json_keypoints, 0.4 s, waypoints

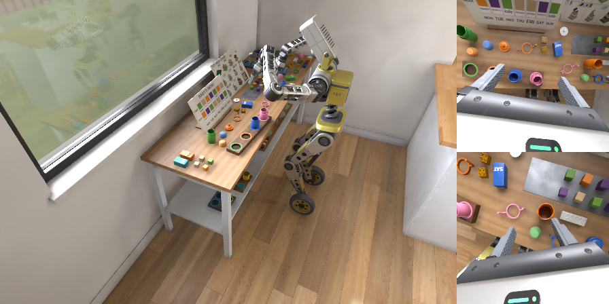R 426 -177 192, 30 23 -93, 51 -86 -4, 73. L 427 199 341, 37 -7 -93, -17 -98 0, 110. Base. Camera -176 1770 1196, 34 -67 -66, -90 -44 -2
{"right": {"points": [389.5, -203.8, 303.3, 402.2, -136.7, 194.2, 449.4, -216.6, 190.1]}, "left": {"points": [382.3, 207.0, 452.5, 415.6, 134.8, 341.5, 438.3, 262.8, 341.3]}, "base": [0.0, 0.0, 0.000]}

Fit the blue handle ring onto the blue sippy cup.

{"right": {"points": [389.2, -223.5, 250.6, 401.8, -194.4, 133.1, 410.6, -234.3, 131.3]}, "left": {"points": [382.4, 206.9, 452.5, 415.7, 134.8, 341.5, 438.4, 262.8, 341.2]}}
